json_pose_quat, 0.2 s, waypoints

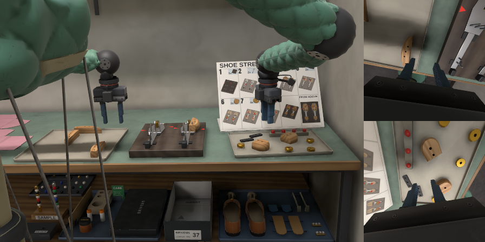R 852 -376 92, 0 0 -100, -77 -64 0, 33. L 618 135 122, 1 0 -100, 31 -95 0, 47. Base. Camera -509 -623 507, 88 38 -29, 38 -92 -5
{"right": {"position": [0.852, -0.376, 0.092], "rotation": [0.001, -0.905, 0.424, 0.002], "gripper": 0.033}, "left": {"position": [0.618, 0.135, 0.122], "rotation": [0.001, 0.988, 0.155, 0.003], "gripper": 0.047}, "base": [0.000, 0.000, 0.000]}

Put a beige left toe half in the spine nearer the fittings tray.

{"left": {"position": [0.581, 0.173, 0.112], "rotation": [0.000, 0.987, 0.164, 0.002]}, "base": [0.000, 0.000, 0.001]}
